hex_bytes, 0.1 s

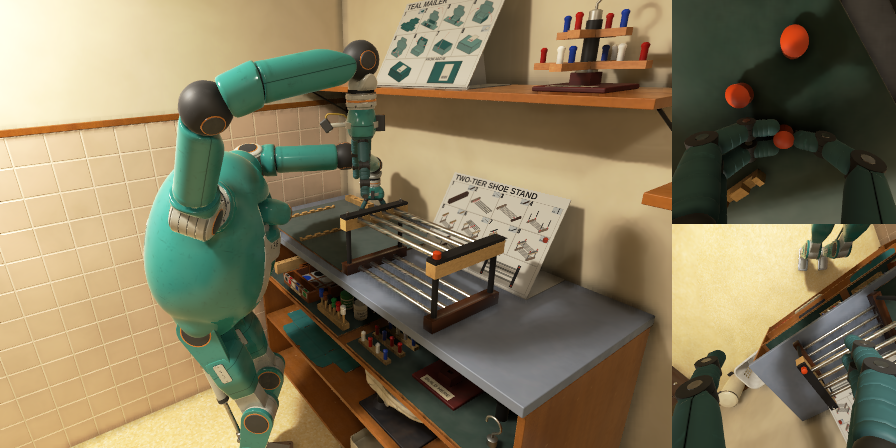R 47 233 857, 0 100 0, 1 0 100, 126, tips 0 -75 146, 12 74 147, -12 74 147. L 137 635 1714, 0 100 0, 98 0 -20, 12, tips 0 17 130, 12 -12 131, -12 -12 131. Base. Camera 1485, -1 36 93, 100 4 0

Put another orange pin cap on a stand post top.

8008008008008008000008008008008008008008008008008008007E4800800800FFF8007E17F88008137F8800800800800800800
